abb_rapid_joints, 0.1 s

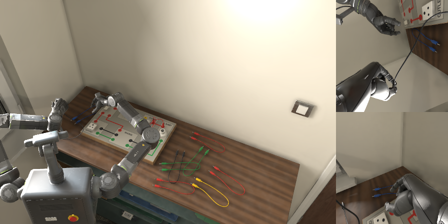R joints 103 40 -77 83 102 -53 39, 624 -78 981, -16 62 -77, 97 25 0, 18, tips 15 24 125, 15 70 125, 6 44 74, -10 41 66, -21 39 60. L joints 149 23 -119 118 48 -77 34, 567 110 1081, 68 66 -32, -70 71 -4, 1, tips 13 -35 124, 16 -57 126, 7 -45 63, -10 -42 56, -22 -42 51. Torso joints 167. Base. Camera -694 -438 2364, 68 -5 -74, -6 -100 2
T_ROB_R: MoveAbsJ [102.7,40.4,-77.4,83.0,101.7,-52.7,39.2], vmax, fine, tool0;
T_ROB_R: g_MoveTo 18.1;
T_ROB_R: Set_thumb [14.8,23.7,124.6];
T_ROB_R: Set_index [15.5,70.0,125.3];
T_ROB_R: Set_middle [6.2,43.5,74.5];
T_ROB_R: Set_ring [-9.7,40.7,65.8];
T_ROB_R: Set_little [-21.2,39.0,59.7];
T_ROB_L: MoveAbsJ [149.1,22.5,-119.1,118.1,47.9,-77.1,34.2], vmax, fine, tool0;
T_ROB_L: g_MoveTo 1.0;
T_ROB_L: Set_thumb [13.1,-34.9,124.2];
T_ROB_L: Set_index [15.8,-56.8,126.1];
T_ROB_L: Set_middle [6.7,-44.9,62.9];
T_ROB_L: Set_ring [-10.2,-42.4,56.2];
T_ROB_L: Set_little [-22.0,-41.7,51.1];
Set_torso [167.4];
Set_base [0.0,0.0,0.0];

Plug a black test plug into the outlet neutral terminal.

T_ROB_R: MoveAbsJ [102.6,40.3,-77.4,83.0,101.7,-52.7,39.1], vmax, fine, tool0;
T_ROB_R: Set_thumb [14.9,23.4,124.6];
T_ROB_R: Set_index [15.4,70.0,125.4];
T_ROB_R: Set_middle [6.2,43.7,74.7];
T_ROB_R: Set_ring [-9.7,40.7,66.0];
T_ROB_R: Set_little [-21.0,39.0,59.7];
T_ROB_L: MoveAbsJ [151.0,22.7,-116.1,113.4,48.8,-77.9,24.3], vmax, fine, tool0;
T_ROB_L: g_MoveTo 0.0;
T_ROB_L: Set_thumb [16.1,-49.5,119.4];
T_ROB_L: Set_index [17.9,-42.3,120.9];
T_ROB_L: Set_middle [6.7,-44.5,63.4];
T_ROB_L: Set_ring [-10.1,-43.3,55.7];
T_ROB_L: Set_little [-21.4,-41.2,51.0];
